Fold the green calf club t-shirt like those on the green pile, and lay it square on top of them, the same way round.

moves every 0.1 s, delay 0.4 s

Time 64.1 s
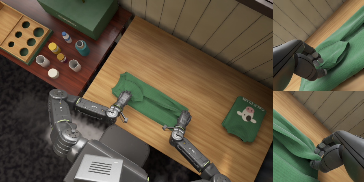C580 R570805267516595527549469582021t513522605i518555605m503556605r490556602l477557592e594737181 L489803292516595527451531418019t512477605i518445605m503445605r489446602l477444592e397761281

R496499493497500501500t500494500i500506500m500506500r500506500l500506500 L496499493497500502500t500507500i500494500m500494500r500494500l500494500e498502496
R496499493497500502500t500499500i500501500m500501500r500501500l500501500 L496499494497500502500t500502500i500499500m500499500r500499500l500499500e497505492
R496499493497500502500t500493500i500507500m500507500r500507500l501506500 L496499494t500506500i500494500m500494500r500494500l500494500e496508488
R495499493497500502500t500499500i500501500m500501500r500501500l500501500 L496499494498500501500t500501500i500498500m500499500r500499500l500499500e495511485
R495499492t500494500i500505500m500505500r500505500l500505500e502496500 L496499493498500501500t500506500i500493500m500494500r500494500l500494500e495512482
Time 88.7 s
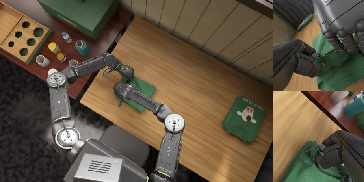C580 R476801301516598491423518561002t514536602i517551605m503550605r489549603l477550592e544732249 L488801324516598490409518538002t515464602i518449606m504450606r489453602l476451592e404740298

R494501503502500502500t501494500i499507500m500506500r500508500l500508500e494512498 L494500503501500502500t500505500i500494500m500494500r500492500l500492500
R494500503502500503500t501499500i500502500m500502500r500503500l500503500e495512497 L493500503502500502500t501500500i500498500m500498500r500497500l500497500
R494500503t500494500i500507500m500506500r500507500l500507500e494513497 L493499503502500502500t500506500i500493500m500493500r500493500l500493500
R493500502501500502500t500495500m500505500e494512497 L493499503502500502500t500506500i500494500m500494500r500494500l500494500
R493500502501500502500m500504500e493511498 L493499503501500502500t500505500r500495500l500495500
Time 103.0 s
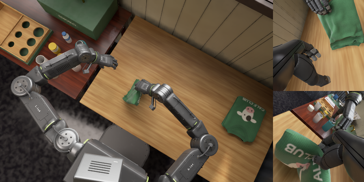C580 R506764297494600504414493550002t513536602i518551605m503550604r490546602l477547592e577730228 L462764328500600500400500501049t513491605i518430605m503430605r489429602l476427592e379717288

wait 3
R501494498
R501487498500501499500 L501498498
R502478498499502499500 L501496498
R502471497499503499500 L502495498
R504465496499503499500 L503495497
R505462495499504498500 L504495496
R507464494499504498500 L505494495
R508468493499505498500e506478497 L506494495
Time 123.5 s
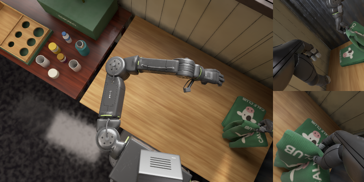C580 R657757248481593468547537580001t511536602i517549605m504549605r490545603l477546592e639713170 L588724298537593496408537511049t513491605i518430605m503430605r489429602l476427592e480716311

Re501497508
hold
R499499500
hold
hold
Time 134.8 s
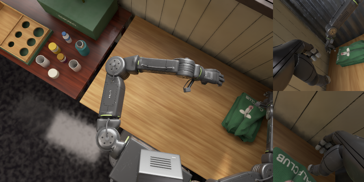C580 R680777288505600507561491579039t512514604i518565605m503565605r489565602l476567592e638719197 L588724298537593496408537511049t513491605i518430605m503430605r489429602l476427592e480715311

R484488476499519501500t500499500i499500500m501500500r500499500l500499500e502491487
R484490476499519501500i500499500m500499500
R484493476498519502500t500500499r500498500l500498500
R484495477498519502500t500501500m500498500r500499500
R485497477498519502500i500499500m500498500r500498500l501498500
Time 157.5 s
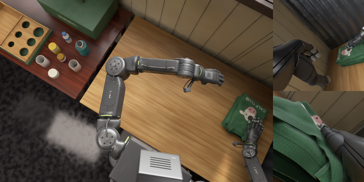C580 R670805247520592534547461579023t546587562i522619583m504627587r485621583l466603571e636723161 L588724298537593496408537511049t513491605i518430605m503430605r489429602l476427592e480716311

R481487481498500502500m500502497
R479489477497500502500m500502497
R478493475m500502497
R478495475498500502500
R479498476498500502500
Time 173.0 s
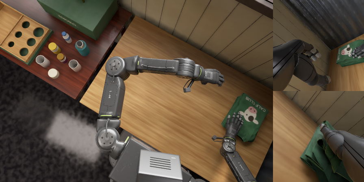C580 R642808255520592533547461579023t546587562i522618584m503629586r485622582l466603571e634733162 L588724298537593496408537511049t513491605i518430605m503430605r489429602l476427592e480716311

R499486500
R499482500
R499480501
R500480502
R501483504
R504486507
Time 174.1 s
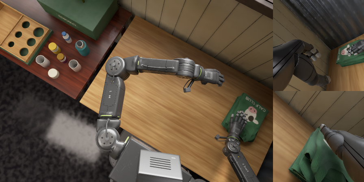C580 R643799257520592533548461579023t546587562i522618584m504629586r485622582l466603571e634728160 L588724298537593496408537511049t513491605i518430605m503430605r489429602l476427592e480716311

R513497523e504503521
R513499524e503505522
R513501524e502507522
R513504523e501509523
R512506521e501508523
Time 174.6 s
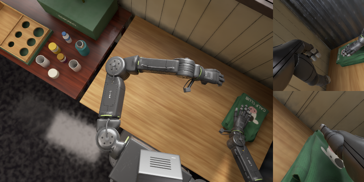C580 R650797267519592533548462579023t546587562i522618585m504629586r485622582l466603571e636730166 L588724298537593496408537511049t513491605i518430605m503430605r489429602l476427592e480716311

R509508516e500508519
R506509511
R502514505
R499519500
R497520496
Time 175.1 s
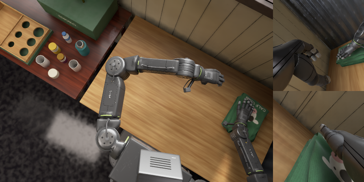C580 R655799276519592533548462579023t546587562i522618585m504629586r485622582l466603571e636733175 L588724298537593496408537511049t513491605i518430605m503430605r489429602l476427592e480716311

R495518494
R495513494i500499500
R495508494i500502497
hold
Ri501504495
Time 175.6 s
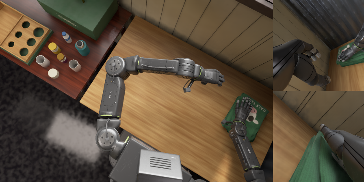C580 R655806276520592533548461579023t546587562i522618584m504629586r485622582l466603571e635738177 L588724298537593496408537511049t513491605i518430605m503430605r489429602l476427592e480716311

Ri501504495
R499500499i501500500
Rr500499501
Ri500499500
hold
Ri500504495
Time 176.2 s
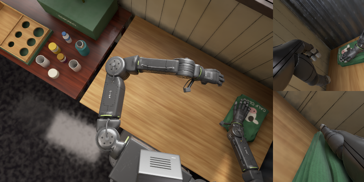C580 R654808275520592533547461579024t546587562i522618584m504629586r485622581l466603571e634739177 L588724298537593496408537511049t513491605i518430605m503430605r489429602l476427592e480716311

Ri500505493
Ri500505493
Ri500500499
hold
R499498500
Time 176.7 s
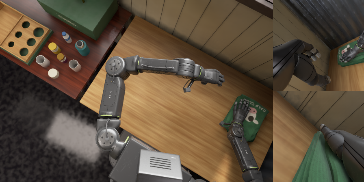C580 R654808275520592533547461579024t546587562i522619584m504629586r485622582l466603571e634739177 L588724298537593496408537511049t513491605i518430605m503430605r489429602l476427592e480716311

R499493500i501503496
R499487499r499499501
R498478499
R498471499
R498464498499501500500i500499500r500501500
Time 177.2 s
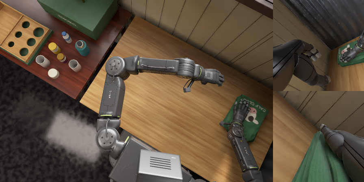C580 R654808275520592533548461579023t546587562i522617585m504629586r485622582l466603571e634739176 L588724298537593496408537511049t513491605i518430605m503430605r489429602l476427592e480716311

R498460496498502501500
R498459491496504503500
R498460485495505504500i500504495r501500500
R498461478494506505500
R498462473493507505500
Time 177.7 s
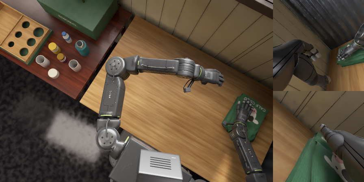C580 R654796274520592532548462579023t546587562i522616587m504629586r484622582l466603571e636732173 L588724298537593496408537511049t513491605i518430605m503430605r489429602l476427592e480716311

R498463469493507505500
R497465467493507505500
R498466466493507505500
R498467467493508506500
R498468467493508506500
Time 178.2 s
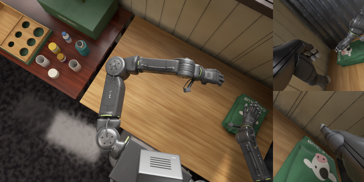C580 R654780265517596523558472577023t546587562i522618585m504629586r485622582l466603571e637722165 L588724298537593496408537511049t513491605i518430605m503430605r489429602l476427592e480716311

R498469467493508507500
R499470466493508507500
R499471465493508507500
R499472464493508507500
R499473464493508507500
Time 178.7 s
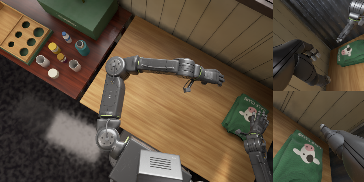C580 R653767251511599512567484572023t546587562i522618585m504629586r485622582l466603571e634715154 L588724298537593496408537511049t513491605i518430605m503430605r489429602l476427592e480716311

R499476465494508506500
R499479469495507506500i500499500
R499484475496505505500i500502497
R499489481496504503500
R500493489e499502495
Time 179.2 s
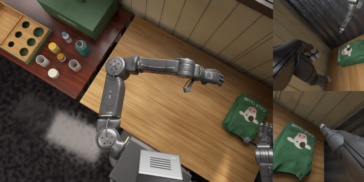C580 R653756236502600502576497565023t546587562i522618584m504629586r485622582l466603571e629711144 L588724298537593496408537511049t513491605i518430605m503430605r489429602l476427592e480716311

hold
R499498498
hold
hold
hold
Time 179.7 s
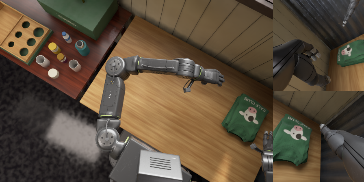C580 R653752229498600498579503561023t546587562i522618585m504629586r485622582l466603571e627710140 L588724298537593496408537511049t513491605i518430605m503430605r489429602l476427592e480716311

Rt504498502i500501499
Rt517482511i499494506m499494506r500498502l500500501
Rt517458527i497485513m499484513r501491509l502499502
Rt498435537i496476517m499476515r503483513l505494507
Rt461424532i497482512m500469513r503478515l508488512
Rt453444518i499486507m500477507r503479511l508486512
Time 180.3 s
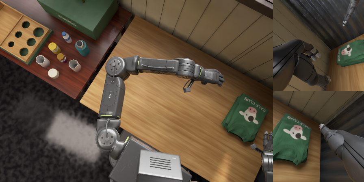C580 R653752229498600498580503561027t552583565i522617586m504628587r485621582l466603571e627710140 L588724298537593496408537511049t513491605i518430605m503430605r489429602l476427592e480716311

Rt463465503i500493503m500486503r502485507l505491507
Rt483484497l502496503
Rt492492497l501499501 Lt500501500
R497498501t496497499r500499500 L496500500500499500500i500499500m500499500r500499500l501499500
R495498502501499500500 L494501500l501500500
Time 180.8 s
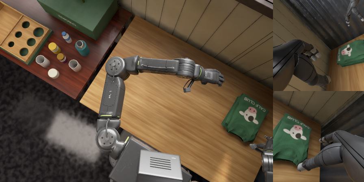C580 R653752229498600498580503561081t518494605i518588604m503590605r490592602l476588586e627710140 L588724298537593496408537511049t513491605i518430605m503430605r489429602l476427592e480716311

R492496505501497500500 L489502500500498501500t500503500i500497500m500497500r500497500l501499500
R488495507501496499500 L484503500500497501500t500501500i500499500m500499500r500499500l500499500
R485494510501495498500 L480503500500496502500t500505500i500495500m500495500r500495500l500496499
R482494511502494498500 L476504500500495502500t500501500i500499500m500499500r500499500l500499500
R480493513502493498500 L474505501500494503500t500506500i500495500m500494500r500494500l500495498
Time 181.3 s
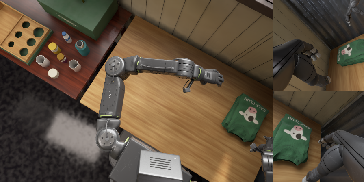C580 R652752230498600498579503561081t512489603i518588605m503590605r490590602l476588586e627710140 L586725298537593496408537510052t513493605i518428605m503428605r489428602l477427592e478716311

R479493513502493498500 L473506501500494503500t500502500i500499500m500499500r500499500l500499500
R479493514502493498500 L473506501500494503500t500506500i500494500m500494500r500494500l500495498
R479493513502493498500 L473505500500495503500t500503500i500497500m500499500r500499500l500498499
R479493514503493498500 L473505500500495503500t500506500i500494500m500494500r500494500l499495498
R479493513503493498500 L473505500500494504500i500497500m500498500r500498500l500498499
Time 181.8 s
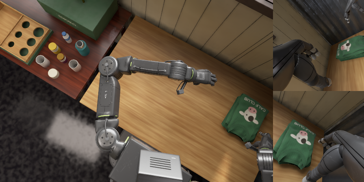C580 R645749235501600501573499569081t512490603i518588605m503590605r490590602l476588586e628710142 L576727298534594499406534502062t513498605i518424605m503423605r489423602l477422591e470716312

R479493513502493498500 L473506501500494504500t500506500i500494500m500493500r500493500l500495497
R479493513502492498500 L473506501500494503500t500503500i500497500m500498500r500497500l500498499
R480493513502493498500 L474506501500495503500t500504499i500495499m500494500r500494500l500495498
R482494512502494498500 L476505500500495503500t500501500i500499500m500498500r500498500l500499499
R484495510502495499500 L480504500500496503500t500503499i500497499m500495500r500496500l500497498
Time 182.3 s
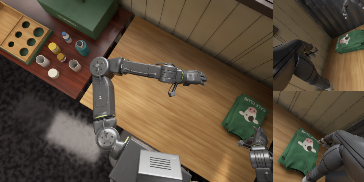C580 R637747240503600504566495575081t512490603i518588605m503590605r490590602l476588586e630710145 L566729299530595502405530495076t512505605i518416605m503418606r489417602l477418589e461716311

R488496507501496499500 L485503500500497502500
R492497505501497500500 L490501500l499496498
hold
L497500499
hold
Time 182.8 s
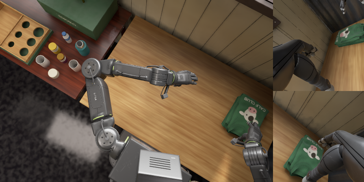C580 R630745245505600507559492580081t512490603i518588605m503590605r490590602l476588586e632711150 L557731299526596503404526489081t512509604i518411604m503411606r489410602l477415587e453716309

hold
hold
hold
hold
hold
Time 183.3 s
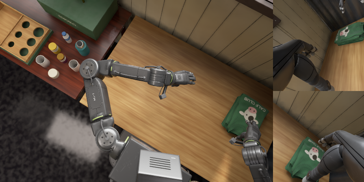C580 R630744246505600507558492581081t512490603i518588605m503590605r490590602l476588586e633711150 L556732299526597504404526488081t512510603i518411604m503410606r489410602l476412586e452716309

hold
hold
hold
hold
hold
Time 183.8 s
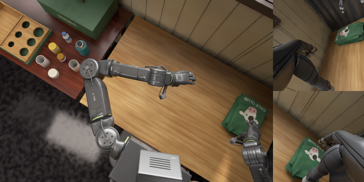C580 R630744246505600507558492581081t512490603i518588605m503590605r490590602l476588586e633711150 L556732299526597504404526488081t512510603i518411604m503410606r489410602l476412586e452716309

done
